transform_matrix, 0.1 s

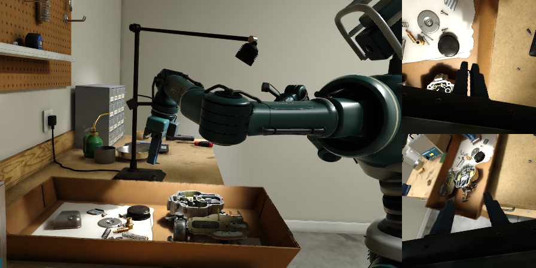R 364 94 230, 7 87 -50, 87 -29 -39, 51. L 480 417 150, 22 6 -97, 54 -84 7, 6. Camera -231 1007 368, 67 -73 -16, -73 -68 6
right matrix: 0.480 0.875 0.068 0.364 0.408 -0.291 0.865 0.094 0.776 -0.388 -0.497 0.230; gripper: 0.051
left matrix: 0.810 0.544 0.221 0.480 0.545 -0.836 0.058 0.417 0.217 0.073 -0.974 0.150; gripper: 0.006

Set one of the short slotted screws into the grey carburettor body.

right matrix: 0.640 0.765 0.069 0.373 0.297 -0.329 0.897 0.131 0.708 -0.554 -0.438 0.217; gripper: 0.015
left matrix: 0.920 0.228 0.319 0.462 0.263 -0.962 -0.072 0.378 0.291 0.150 -0.945 0.159; gripper: 0.004
